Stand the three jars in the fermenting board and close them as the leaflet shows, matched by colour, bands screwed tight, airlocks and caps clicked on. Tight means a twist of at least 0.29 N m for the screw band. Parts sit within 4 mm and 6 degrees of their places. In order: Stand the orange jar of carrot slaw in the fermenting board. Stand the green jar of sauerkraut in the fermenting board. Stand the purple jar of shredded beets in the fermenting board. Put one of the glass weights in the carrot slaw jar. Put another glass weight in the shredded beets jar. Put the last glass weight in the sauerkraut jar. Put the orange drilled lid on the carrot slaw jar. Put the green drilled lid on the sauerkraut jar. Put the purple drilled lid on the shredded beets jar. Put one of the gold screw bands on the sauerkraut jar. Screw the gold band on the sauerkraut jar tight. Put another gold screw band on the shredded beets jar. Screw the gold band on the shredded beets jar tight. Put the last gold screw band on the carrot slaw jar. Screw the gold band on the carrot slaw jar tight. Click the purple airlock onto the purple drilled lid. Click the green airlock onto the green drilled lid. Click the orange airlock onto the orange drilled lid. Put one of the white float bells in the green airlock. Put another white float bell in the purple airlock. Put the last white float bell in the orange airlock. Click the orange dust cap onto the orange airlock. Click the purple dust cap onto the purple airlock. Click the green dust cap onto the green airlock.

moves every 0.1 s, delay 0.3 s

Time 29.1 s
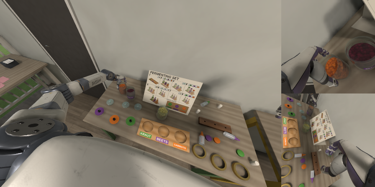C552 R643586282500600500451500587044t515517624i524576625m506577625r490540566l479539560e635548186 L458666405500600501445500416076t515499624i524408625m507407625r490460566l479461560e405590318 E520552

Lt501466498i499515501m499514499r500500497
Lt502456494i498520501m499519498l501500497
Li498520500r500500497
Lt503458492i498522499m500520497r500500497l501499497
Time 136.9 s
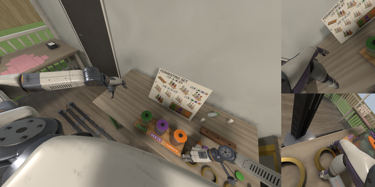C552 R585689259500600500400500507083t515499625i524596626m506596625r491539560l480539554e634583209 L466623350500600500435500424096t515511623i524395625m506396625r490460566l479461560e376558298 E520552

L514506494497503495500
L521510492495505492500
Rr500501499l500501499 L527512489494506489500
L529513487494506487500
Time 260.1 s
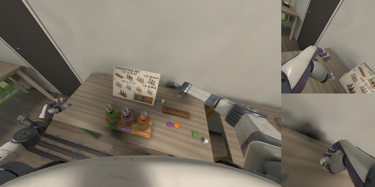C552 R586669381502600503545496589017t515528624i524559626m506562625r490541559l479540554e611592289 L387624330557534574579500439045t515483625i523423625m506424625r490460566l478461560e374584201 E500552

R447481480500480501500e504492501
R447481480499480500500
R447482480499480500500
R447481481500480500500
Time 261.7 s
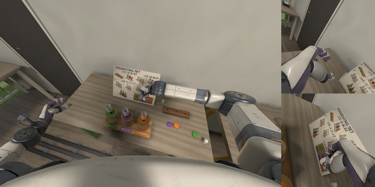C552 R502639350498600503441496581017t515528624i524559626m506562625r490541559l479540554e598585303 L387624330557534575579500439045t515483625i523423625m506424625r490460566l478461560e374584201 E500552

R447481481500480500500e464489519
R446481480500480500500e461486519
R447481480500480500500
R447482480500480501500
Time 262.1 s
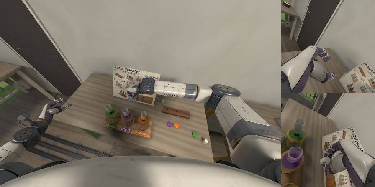C552 R483633344497600502424497565017t515528624i524559626m506562625r490541559l479540554e585583311 L387624330557534575579500439045t515483625i523423625m506424625r490460566l478461560e374584201 E500552

R447483480500481501500
R447486480500481500500
R454493483500483500500
R466504487500487501500
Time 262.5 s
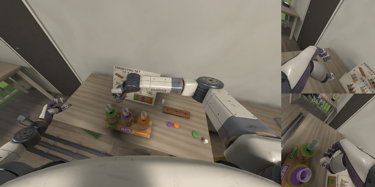C552 R460625335497600501408497539017t515528624i524559626m506562625r490541559l479540554e568578316 L387624330557534575579500439045t515483625i523423625m506424625r490460566l478461560e374584201 E500552

R481509493500493501500
hold
hold
hold
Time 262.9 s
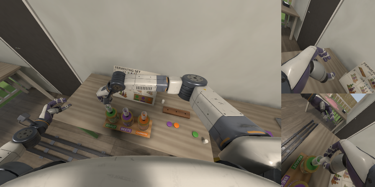C552 R448626331497600501403497524017t515528624i524559626m506562625r490541559l479540554e556578317 L387624330557534574579500439045t515483625i523423625m506424625r490460566l478461560e375584201 E500552

R500500500
R499502500
R497508500499500499500e496499500
R496516500499500498500
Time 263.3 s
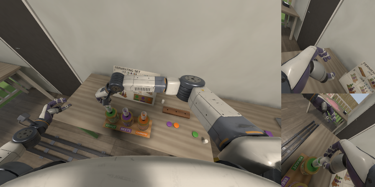C552 R447626331496600501403496524017t515528624i524559626m506562625r490541559l479540554e555578317 L387624330557534574579500439045t515483625i523423625m506424625r490460566l478461560e374584201 E500552

R496520500499500498500
R498520499
R499512499
R500505499
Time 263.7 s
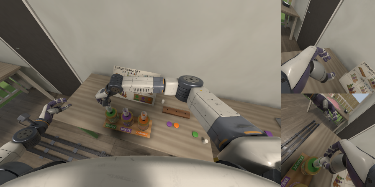C552 R446631330498600500403498524017t515528624i524559626m506562625r490541559l479540554e553579317 L387624330557534574579500439045t515483625i523423625m506424625r490460566l478461560e374584201 E500552

hold
Rt502507498i500497499
hold
R500500501t501504500i500498500m500499500
Rt499500500i499500500m500499500
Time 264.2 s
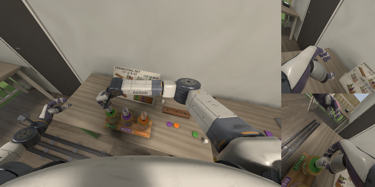C552 R446634330498600499403499524017t515528624i524559626m506562625r490541559l479540554e552581316 L387624330557534574579500439045t515483625i523423625m506424625r490460566l478461560e374584201 E500552

Rt499498500i499502500m500502500
Rt499496500i499504500m500505500
Rt500491500i500514500m500511500r500500502l500500501
Rt500493500i500512499m500509500r500499504l500500503
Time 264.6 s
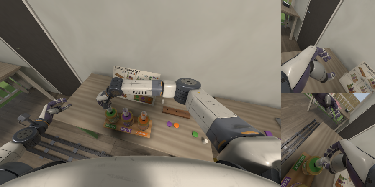C552 R446634330498600499403499524019t515527625i524560626m506562625r490541559l479540554e552581316 L387624330557534574579500439045t515483625i523423625m506424625r490460566l478461560e374584201 E500552

Rt500497500i500508499m500505500r500499505
Rr500499505l500500503
Rr500500502
Rr500500502
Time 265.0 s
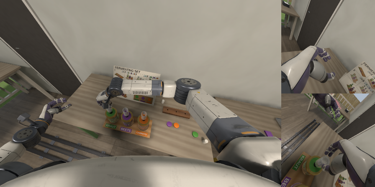C552 R446634330498600499403499524038t515520625i524572625m506573625r490541562l479540556e552581316 L387624330557534574579500439045t515483625i523423625m506424625r490460566l478461560e375584201 E500552

Rl500499501
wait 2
R504490501t500498500i500502500m500502500l501500501
R511481504500502500500
R528480511500506500500i500501500
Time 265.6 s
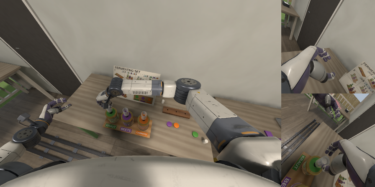C552 R446634330498600499403499524037t515521625i523573625m506572625r491540566l478539559e552581316 L387624330557534574579500439045t515483625i523423625m506424625r490460566l478461560e374584201 E500552

R543489517500509500500
R554498521500511501500
R556505522500511501500e551499494
R557510522500511500500
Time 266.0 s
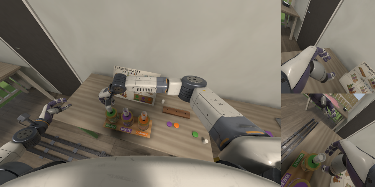C552 R456628334498600500405498531040t515519625i524574625m506574625r491540566l479539559e562578317 L387625330557534574579500439045t515483625i523423625m506424625r490460566l478461560e375584201 E500552

R555510522500511500500
R555512522500512499500
R554511521500511500500
R555512521500511500500
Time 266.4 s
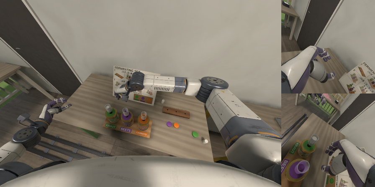C552 R481631343497600501412497547040t515519625i523574625m506574625r491540566l479539559e582579313 L387624329557534574579500439045t515483625i523423625m506424625r490460566l478461560e375584201 E500552

R556512522500511500500e538497482
R556512522500512500500
R555511522500512500500
R554511521500511500500
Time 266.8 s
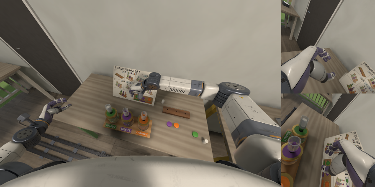C552 R502636352497600501420497560040t515519625i523574625m506574625r491540566l479539559e597579306 L387624329557534574579500439045t515483625i523423625m506424625r490460566l478461560e374584201 E500552

R555512522500511499500
R555513522501511500500
R554515521501511500500e521496483
R553518521500511500500
